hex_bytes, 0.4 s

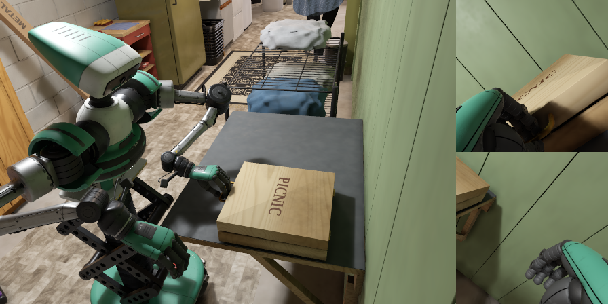R -182 636 526, 14 99 -2, 97 -14 -19, 35, tips 15 22 124, 21 71 125, 4 72 125, -13 72 122, -27 73 109. L -77 770 912, 54 83 -16, -79 56 25, 3, tips 15 -38 124, 21 -56 125, 4 -55 125, -12 -56 122, -28 -58 110. Base. Camera 837, -4 55 84, 100 8 0

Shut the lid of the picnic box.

800800800800800800A3B80080080080080080080080080080080080080080080080281F826800800800FFE800800800800800800800800800800800800800800800800800800
